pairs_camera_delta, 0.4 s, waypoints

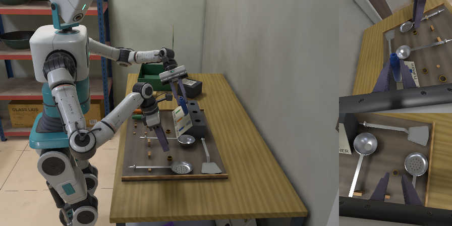R -17 132 1325, 32 84 45, 7 45 -89, 36. L 60 -51 1501, 29 91 -31, -94 33 7, 24. Base. Camera 794, 2 -89 -45

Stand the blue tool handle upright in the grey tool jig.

R: position x=+0 y=+0 z=+0 | L: position x=+55 y=-1 z=-9 rotation rx=-16.6 ry=-19.0 rz=+0.0 grip=-24 | base forward=+0 left=+0 turn_left=+0.0
